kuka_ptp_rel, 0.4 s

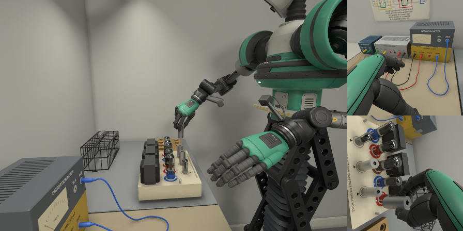R joints 21 57 -51 133 15 -67 17, 392 -162 199, 29 -34 -90, 75 66 -1, 19, tips 15 29 124, 24 64 125, 6 63 125, -10 42 56, -22 42 51. L joints -47 19 12 140 3 -35 60, 340 279 201, 50 -32 -81, -78 -57 -25, 96, tips 15 12 123, 21 -106 124, 4 -106 125, -13 -107 122, -28 -104 102. Torso joints 462. Base. Camera 507 685 411, -9 -98 -18, -100 10 -1

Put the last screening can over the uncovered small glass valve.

R: PTP_REL {A1 7.07, A2 -13.05, A3 -5.99, A4 -5.05, A5 4.47, A6 -0.28, A7 -12.46}
R: GRIP(4.4)
